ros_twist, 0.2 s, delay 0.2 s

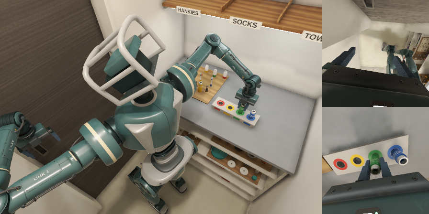R -171 -540 80, 0 0 -100, -99 -10 0, 27. L 311 402 251, 0 0 -100, 0 -100 0, 110. Base. Camera -375 241 943, 51 -40 -76, -69 -72 -9

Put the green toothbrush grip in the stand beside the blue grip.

right_twist: {linear: {x: 0.001, y: -0.001, z: -0.022}, angular: {x: 0.00, y: 0.00, z: 0.00}}
right_gripper: {position: 0.017}
left_twist: {linear: {x: 0.000, y: 0.000, z: 0.000}, angular: {x: 0.00, y: 0.00, z: 0.00}}
left_gripper: {position: 0.110}
cmd_vel: {linear: {x: 0.000, y: 0.000}, angular: {z: 0.00}}
